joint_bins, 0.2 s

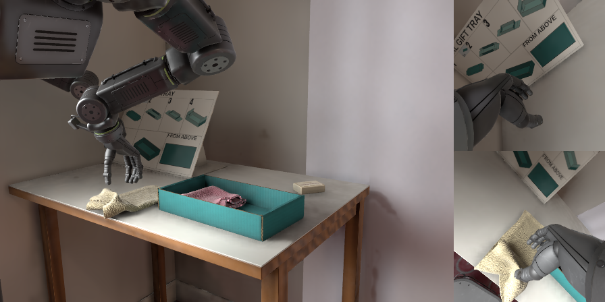R joints 73 -3 -119 103 41 -81 121, 340 96 814, -17 0 -98, 98 0 -17, 53, tips 12 6 105, 18 72 105, 3 72 105, -11 73 102, -23 75 92. L joints 78 62 -110 99 45 -41 65, 526 317 853, -9 0 -100, -100 -4 9, 43, tips 12 -12 105, 18 -67 105, 3 -68 105, -11 -68 102, -24 -69 92. Torso joints 768. Base. Camera -332 -656 1082, 82 53 -20, 54 -84 -1

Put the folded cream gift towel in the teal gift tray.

137 122 121 128 127 126 138 174 128 128 128 128 129 128 128 129 128 128 129 128 128 129 128 128 128 128 128 128 128 128 137 128 128 128 128 128 128 128 128 128 128 128 128 128 128 128 128 128 128 128
